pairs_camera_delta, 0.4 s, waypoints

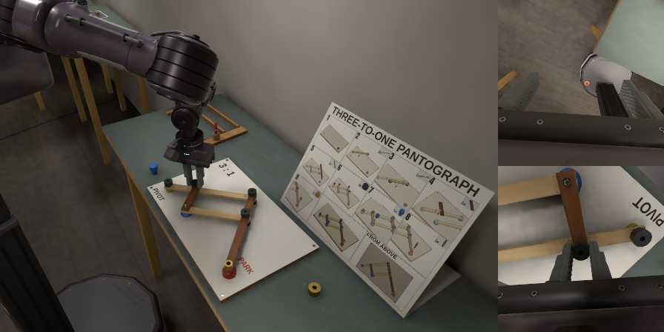R -147 43 1031, 1 81 59, -95 -18 26, 21. L -562 -471 1233, 1 80 59, 79 36 -50, 110. Base. Camera 704, -1 -80 -60

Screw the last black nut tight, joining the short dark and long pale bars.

R: position x=+1 y=+1 z=+1 rotation rx=+0.7 ry=+40.4 rz=+29.5 grip=-21 | L: position x=+0 y=+0 z=+0 rotation rx=+0.0 ry=+0.0 rz=+0.0 | base forward=+0 left=+0 turn_left=+0.0
